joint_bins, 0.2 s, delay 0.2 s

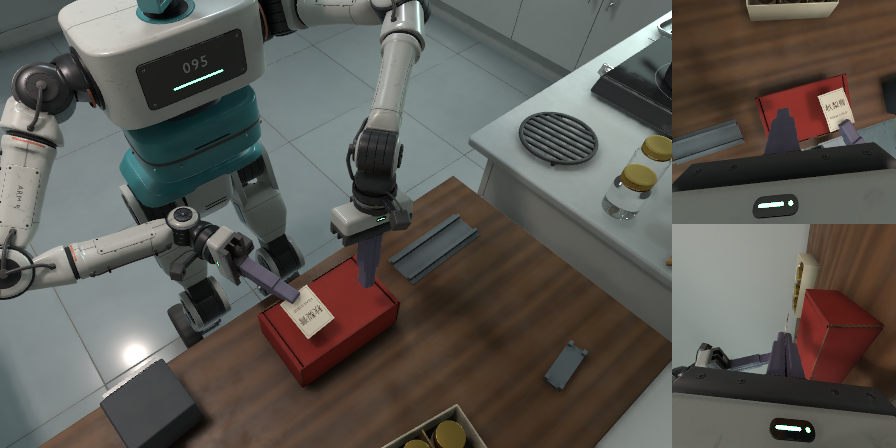R joints 48 42 -93 123 137 66 -167, 512 -56 128, 94 33 -8, -11 8 -99, 0. L joints 112 17 -120 76 -64 62 45, 574 65 152, 16 -15 -98, -11 -98 14, 0. Torso joints 347. Base. Camera 942 -273 928, -50 37 -78, 60 80 0

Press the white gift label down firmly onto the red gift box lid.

137 118 122 125 140 138 128 0 128 128 128 127 128 129 128 0 127 128 128 128
